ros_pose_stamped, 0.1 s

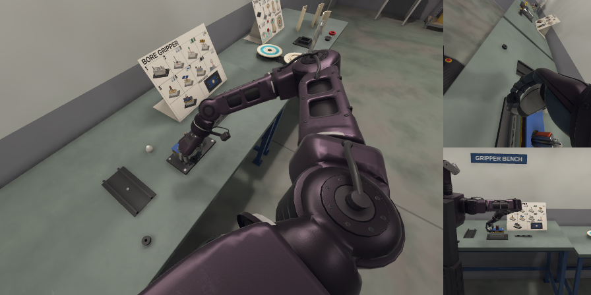R 404 -143 104, 0 -1 -100, 2 100 -1, 20, tips 13 22 105, 21 54 106, 5 54 105, -8 34 48, -18 34 43. Base. Camera 107 -46 616, 45 -33 -83, -60 -80 0
pose: {position: {x: 0.4041, y: -0.1429, z: 0.1042}, orientation: {x: 0.009, y: 1.000, z: -0.003, w: 0.002}}
gripper: {position: 0.0196}
thumb: {thumb_x: 0.0128, thumb_y: 0.0215, thumb_z: 0.1048}
index: {index_x: 0.0207, index_y: 0.0536, index_z: 0.1057}
middle: {middle_x: 0.0055, middle_y: 0.0540, middle_z: 0.1054}
ring: {ring_x: -0.0081, ring_y: 0.0345, ring_z: 0.0481}
little: {little_x: -0.0180, little_y: 0.0342, little_z: 0.0431}
base: {forward: 0.0000, left: 0.0000, turn_left: 0.000}

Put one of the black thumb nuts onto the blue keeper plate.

pose: {position: {x: 0.4425, y: -0.1333, z: 0.1339}, orientation: {x: -0.113, y: 0.994, z: -0.002, w: 0.002}}
gripper: {position: 0.0052}
thumb: {thumb_x: 0.0137, thumb_y: 0.0338, thumb_z: 0.1020}
index: {index_x: 0.0193, index_y: 0.0461, index_z: 0.1037}
middle: {middle_x: 0.0052, middle_y: 0.0475, middle_z: 0.1032}
ring: {ring_x: -0.0089, ring_y: 0.0352, ring_z: 0.0474}
little: {little_x: -0.0179, little_y: 0.0349, little_z: 0.0424}
base: {forward: 0.0000, left: 0.0002, turn_left: 0.000}
